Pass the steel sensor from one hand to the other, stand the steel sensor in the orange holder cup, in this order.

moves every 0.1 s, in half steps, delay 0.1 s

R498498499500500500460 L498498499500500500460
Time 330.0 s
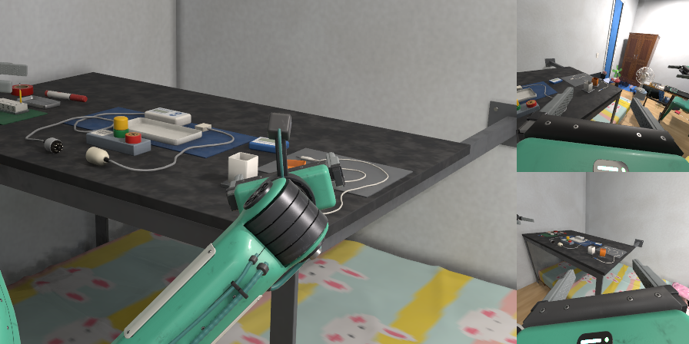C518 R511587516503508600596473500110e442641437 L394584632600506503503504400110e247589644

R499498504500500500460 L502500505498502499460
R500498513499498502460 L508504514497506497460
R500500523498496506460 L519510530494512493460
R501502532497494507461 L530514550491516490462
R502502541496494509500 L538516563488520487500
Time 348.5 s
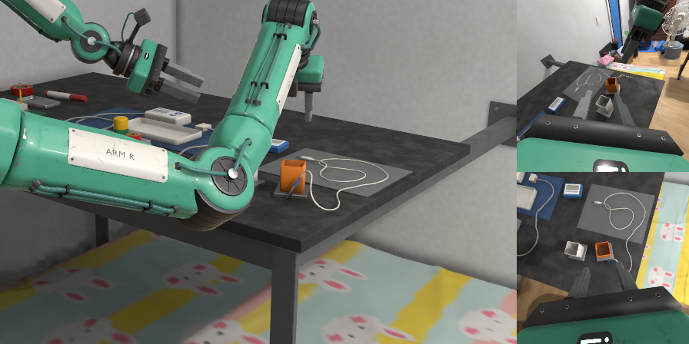C518 R517599632507588547599500485050e485598531 L475591646591541511493541409040e350511635

hold
hold
hold
hold
hold
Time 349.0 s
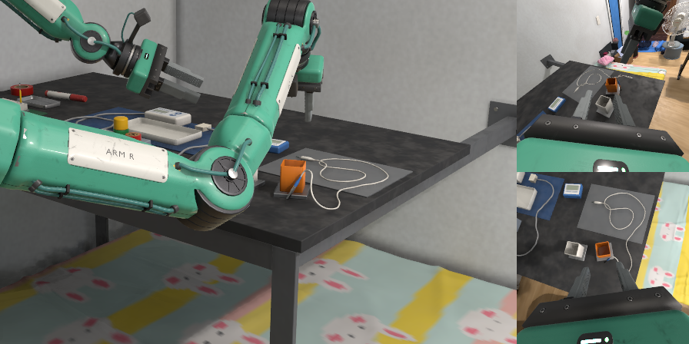C518 R517599632507588547599500485050e485598531 L475591646591541511493541409040e350511635

hold
hold
hold
R498508499500500500472
R500522500503500499500
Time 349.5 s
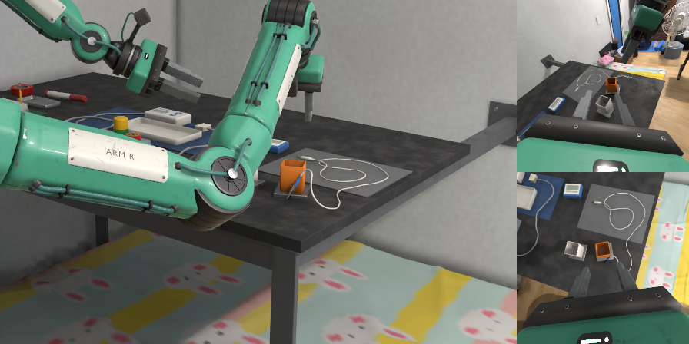C518 R517599632507588547599500485050e485598531 L475591646591541511493541409040e350511635

R504540501505502498500
R506556502507502498500
R507568503509500499500
R507574505509500499500
R507570505509502499500
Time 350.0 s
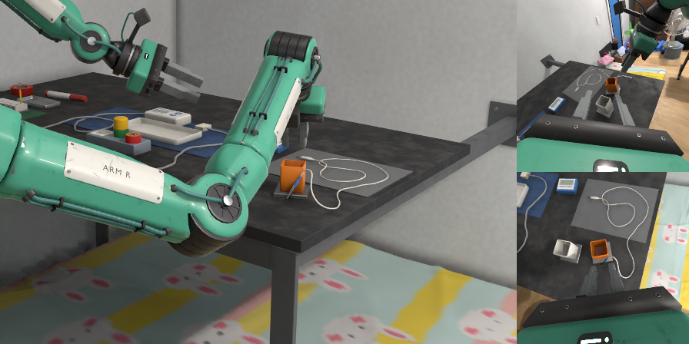C518 R519614633508585552599500484022e484607527 L475591646591541511493541409040e350511635

R505564504509502499500e488534481
R504546501507500498500
R501528498
R498512499
hold
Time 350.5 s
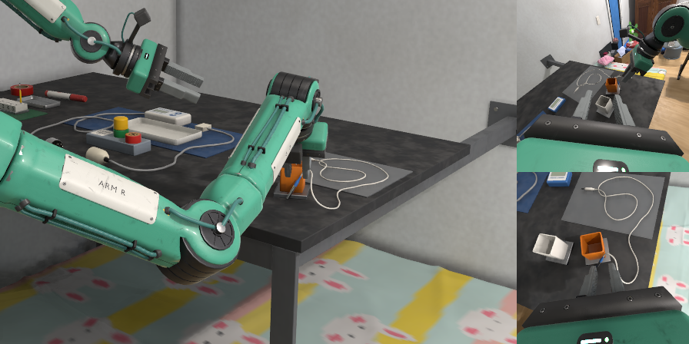C518 R521627634509582556599500484022e481615523 L475591646591541511493541409040e350511635

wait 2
R497500503
R497506507
R498514512
R499518515
R499520515
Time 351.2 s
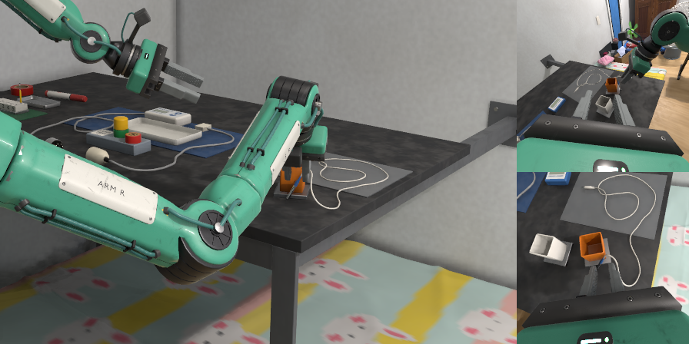C518 R521629635509582556599500484022e480616524 L475591646591541511493541409040e350511635

R499518515
R498514512
R496508509
R499504504
R498500499
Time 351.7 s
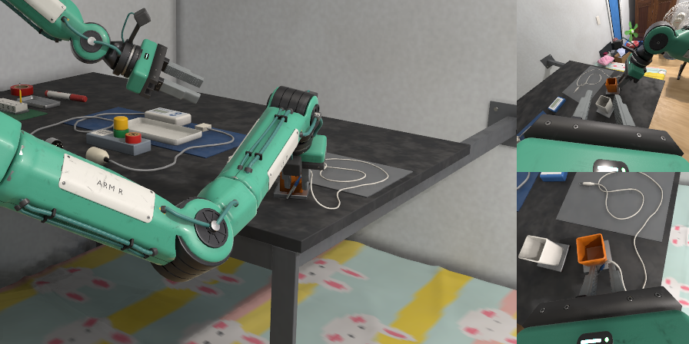C518 R521634639509582556599500484022e478616527 L475591647591541511493541409040e350511635

hold
R498496499
R498496499501500498478
hold
hold
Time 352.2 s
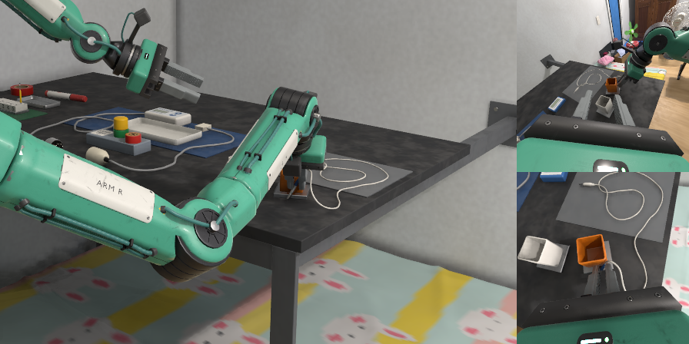C518 R521634639510582557599500484006e478616527 L475591646591541511493541409040e350511635

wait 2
R498494499
R499484497
R497468497
R495456496
R494442498
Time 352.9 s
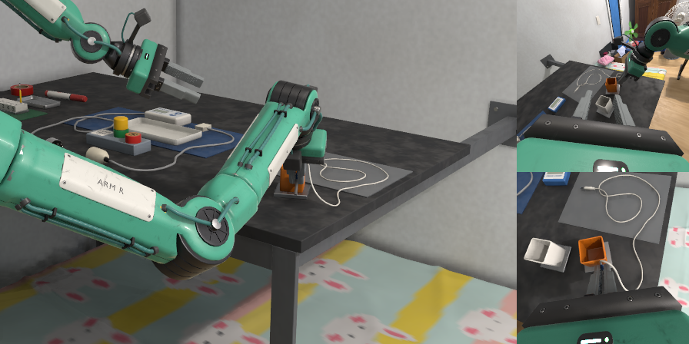C518 R521630639510582557599500484005e479615527 L475591647591541511493541409040e350511635

R496434500e512468513
R494434504e513464518
R494440511
R493458523
R494476534
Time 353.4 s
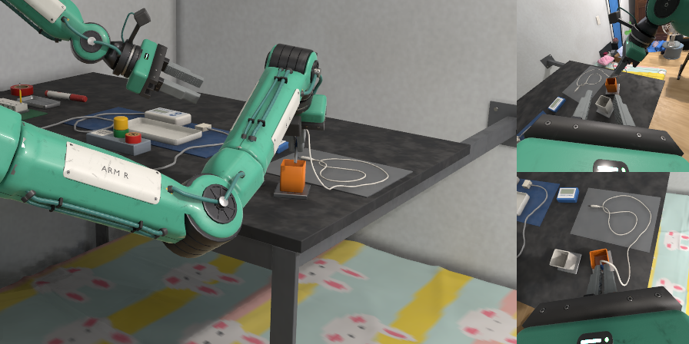C518 R520615640510582557599500484005e482608530 L475591646591541511493541409040e350511635

R494486532
R494494521
R496496509
hold
hold
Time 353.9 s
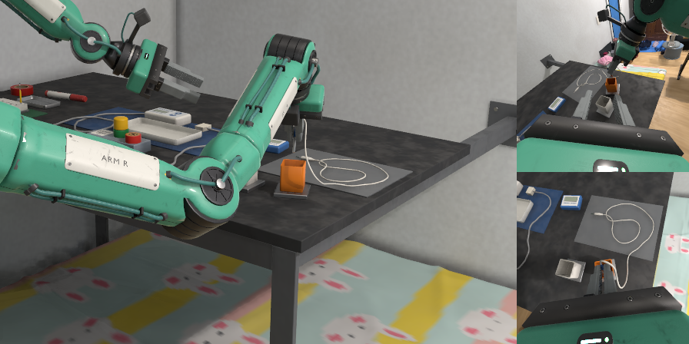C518 R520613646510582557599500484005e480604536 L475591646591541511493541409040e350511635

hold
R497504503497500501500
R498514506495500502500
R498526510491500501500
R498536512489500500500
R496540509491500501500
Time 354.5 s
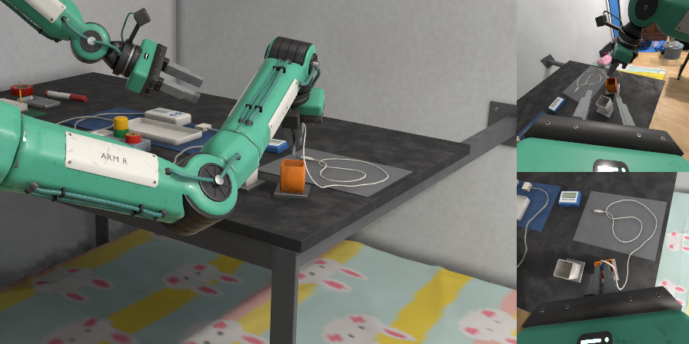C518 R520616648509584553599500484005e479603539 L475591647591541511493541409040e350511635

R498538506496500500500
R499536502
R498532499
R496524499500500500500
R496518499
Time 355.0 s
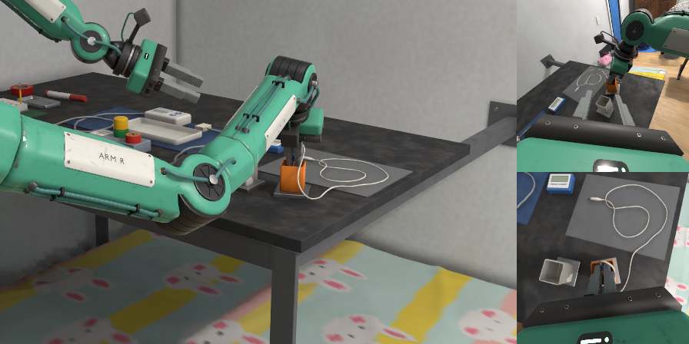C518 R520627650508586550599500484005e477605541 L475591646591541511493541409040e350511635

R496514499
R498508499
R498502499
hold
hold
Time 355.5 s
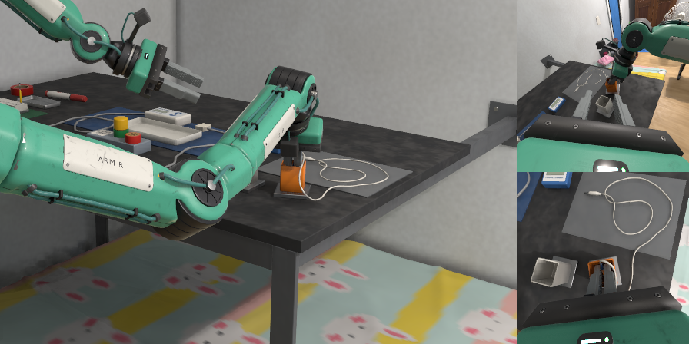C518 R520631650508586550599500484005e476606541 L475591647591541511493541409040e350511635

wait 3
R499496497
hold
R498496499
hold
hold
R498498499500500500510
hold
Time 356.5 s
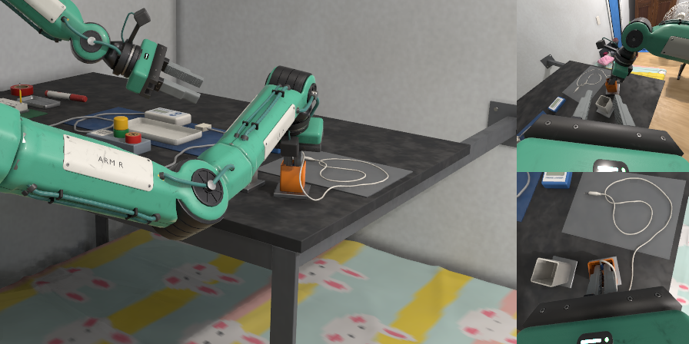C518 R520631650508586550599500484005e476606541 L475591647591541511493541409040e350511635

hold
hold
R497496497
R496490494
R496482492
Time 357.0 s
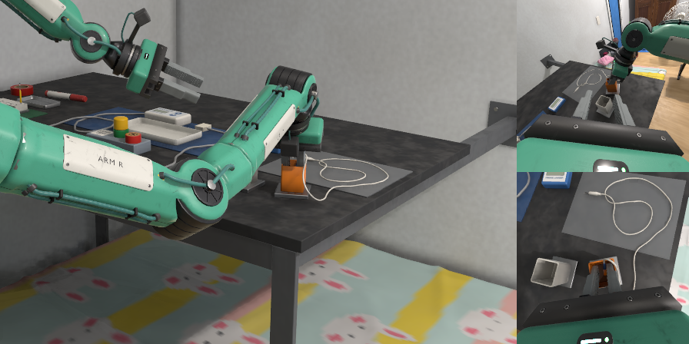C518 R520631650508586550599500484015e476606541 L475591647591541511493541409040e350511635

R496474488e509490493
R495470485
R497474486
R495480490
R496488494
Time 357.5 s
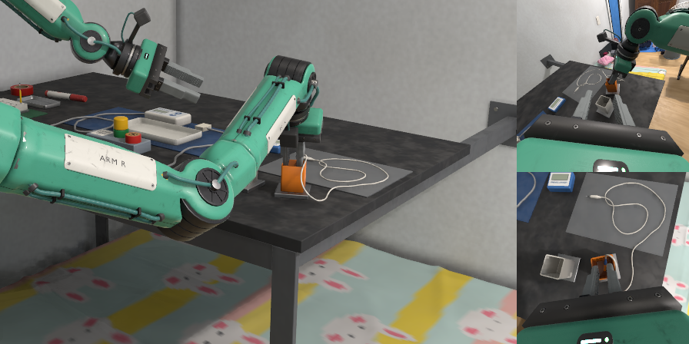C518 R519625647508586550599500484015e478605538 L475591646591541511493541409040e350511635

hold
hold
hold
hold
hold
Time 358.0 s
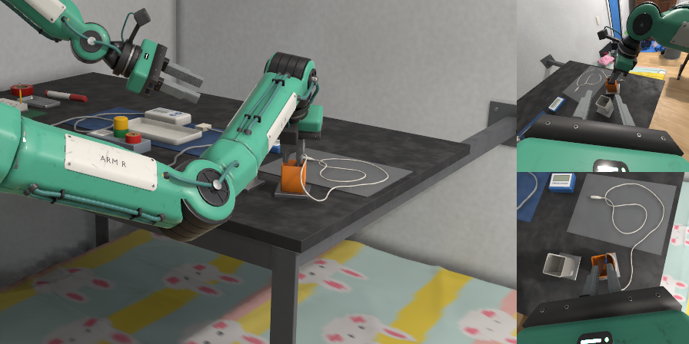C518 R519624646508586550599500484015e478605538 L475591647591541511493541409040e350511635

R496488494
R492476488
R488464481
R485458477
R486462480
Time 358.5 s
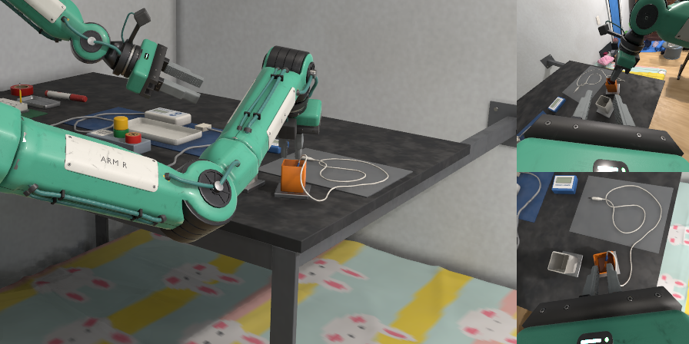C518 R518620644508586550599500484015e479605536 L475591647591541511493541409040e350511635

R488472487
R494484493
hold
hold
R496498499
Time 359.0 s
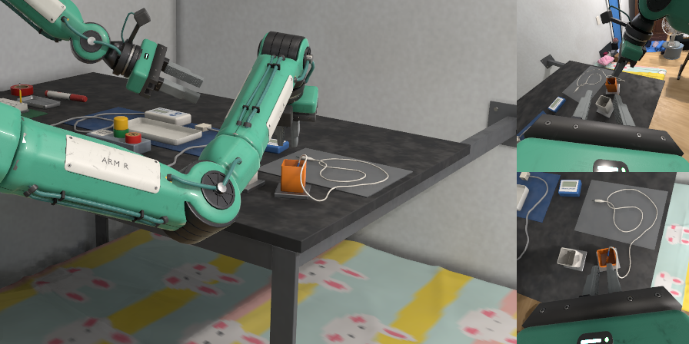C518 R516614641508586550599500484015e481605535 L475591647591541511493541409040e350511635

R497496497500500500535
R495486492
R493470485
R491450473
R489438466e505492498
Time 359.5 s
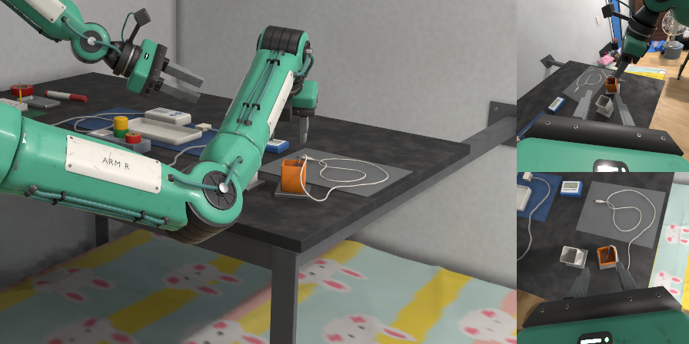C518 R516610639508586550599500484050e481605534 L475591647591541511493541409040e350511635

R490446471e500496504
R491464479e497498507
R495480490e497496507
hold
hold
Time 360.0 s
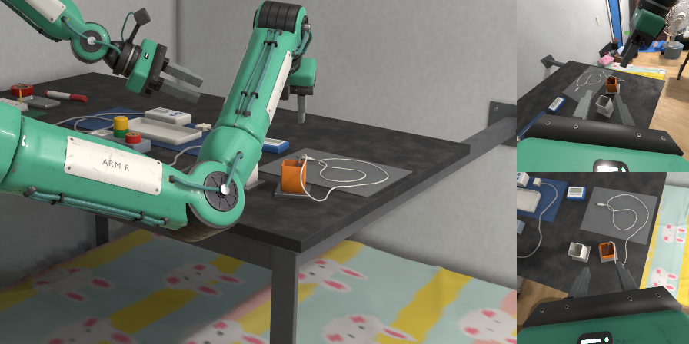C518 R514600633508586550599500484050e482604533 L475591647591541511493541409040e350511635

hold
hold
hold
hold
hold
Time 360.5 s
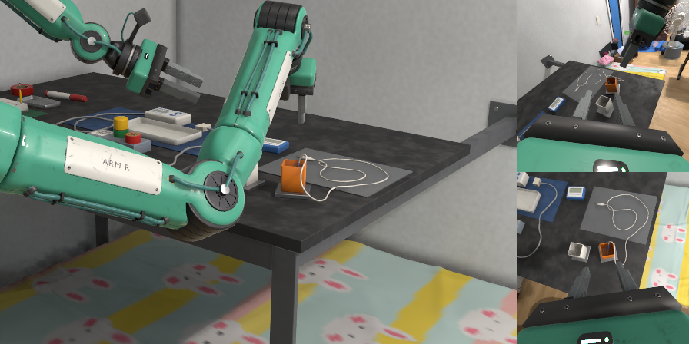C518 R514600633508587550599500484050e482604533 L475591646591541511493541409040e350511635

hold
hold
hold
hold
hold
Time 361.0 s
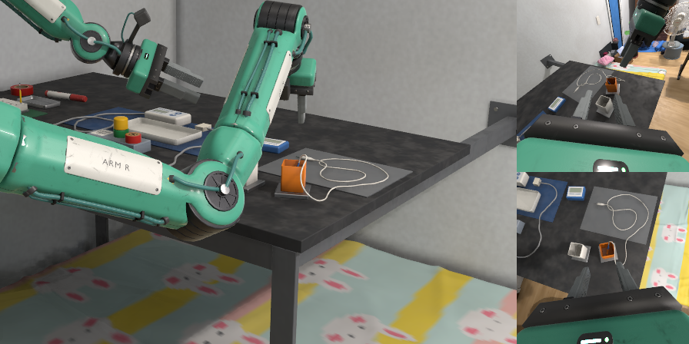C518 R514600633508587550599500484050e482604533 L475591646591541511493541409040e350511635

done
